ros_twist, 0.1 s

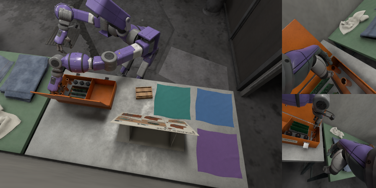R 451 -241 170, 0 1 -100, 100 -1 0, 39, tips 15 20 124, 24 73 125, 6 74 125, -10 41 66. L 701 -72 98, 1 3 -100, -98 -18 -1, 21, tips 13 -26 124, 23 -60 125, 5 -65 127, -11 -43 56. Base. Camera 759 623 955, -38 -27 -89, -59 81 1

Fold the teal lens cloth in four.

right_twist: {linear: {x: 0.014, y: 0.059, z: -0.009}, angular: {x: 0.00, y: 0.00, z: 0.00}}
right_gripper: {position: 0.040}
right_thumb: {thumb_x: 0.000, thumb_y: 0.000, thumb_z: 0.000}
right_index: {index_x: 0.000, index_y: 0.000, index_z: 0.000}
right_middle: {middle_x: 0.000, middle_y: 0.000, middle_z: 0.000}
right_ring: {ring_x: 0.000, ring_y: 0.000, ring_z: 0.000}
left_twist: {linear: {x: -0.110, y: 0.077, z: 0.099}, angular: {x: 0.00, y: 0.00, z: 0.00}}
left_gripper: {position: 0.022}
left_thumb: {thumb_x: 0.000, thumb_y: 0.000, thumb_z: 0.000}
left_index: {index_x: -0.009, index_y: -0.006, index_z: 0.005}
left_middle: {middle_x: 0.000, middle_y: 0.000, middle_z: 0.000}
left_ring: {ring_x: 0.000, ring_y: 0.000, ring_z: 0.000}
cmd_vel: {linear: {x: 0.000, y: 0.000}, angular: {z: 0.00}}
